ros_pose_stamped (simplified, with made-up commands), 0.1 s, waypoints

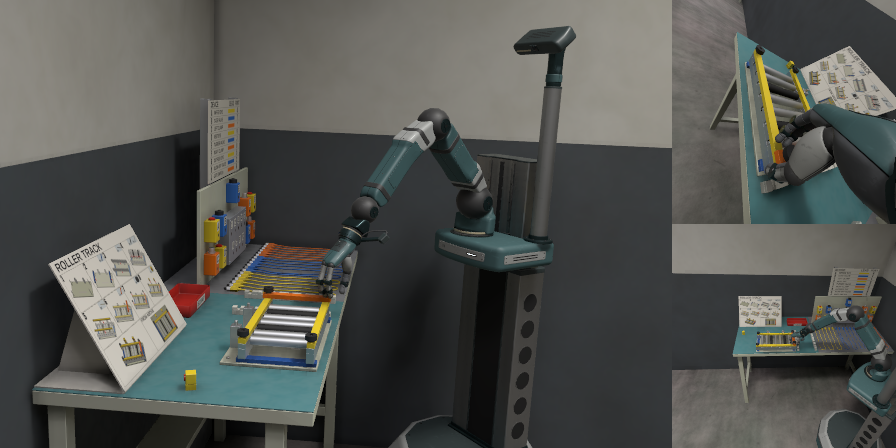R 667 133 97, 0 0 -100, 98 19 0, 35, tips 15 22 124, 24 71 126, 8 74 127. Base. Camera 1642 1638 628, -53 -83 -19, -84 53 4
pose: {position: {x: 0.6667, y: 0.1327, z: 0.0965}, orientation: {x: 0.638, y: 0.770, z: 0.001, w: 0.001}}
gripper: {position: 0.0353}
thumb: {thumb_x: 0.0151, thumb_y: 0.0225, thumb_z: 0.1243}
index: {index_x: 0.0242, index_y: 0.0711, index_z: 0.1255}
middle: {middle_x: 0.0076, middle_y: 0.0744, middle_z: 0.1265}
base: {forward: 0.0000, left: 0.0000, turn_left: 0.000}

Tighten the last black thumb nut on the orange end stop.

pose: {position: {x: 0.6760, y: 0.0913, z: 0.0965}, orientation: {x: 0.639, y: 0.769, z: -0.005, w: 0.003}}
gripper: {position: 0.0349}
thumb: {thumb_x: 0.0150, thumb_y: 0.0222, thumb_z: 0.1243}
index: {index_x: 0.0242, index_y: 0.0717, index_z: 0.1255}
middle: {middle_x: 0.0066, middle_y: 0.0724, middle_z: 0.1258}
